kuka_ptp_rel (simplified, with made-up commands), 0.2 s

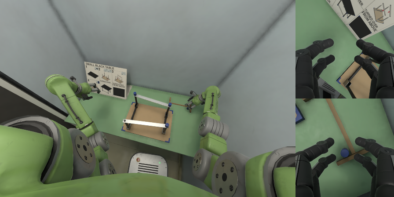R joints 21 13 51 20 49 -96 38, 601 -304 74, 19 29 -94, 85 -53 1, 39, tips 19 -27 146, 18 28 147, -18 27 146, -18 -27 146. L joints 40 -20 67 86 68 -136 151, 465 427 301, 50 5 -87, 59 -75 30, 42, tips 19 29 147, 18 -29 147, -18 -28 147, -18 29 147. Torso joints 798. Base. Camera 104 9 833, 56 7 -83, 12 -99 0

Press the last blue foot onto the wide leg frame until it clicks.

R: PTP_REL {A1 0.07, A2 1.91, A3 -2.27, A4 -0.65, A5 0.14, A6 0.01, A7 -2.78}
R: GRIP(24.6)
R: SET_thumb({thumb_x 0.0, thumb_y 8.1, thumb_z -2.0})
R: SET_index({index_x 0.0, index_y -13.2, index_z -3.0})
R: SET_middle({middle_x 0.0, middle_y -10.5, middle_z -2.3})
R: SET_ring({ring_x 0.0, ring_y 10.7, ring_z -1.7})
L: GRIP(42.1)
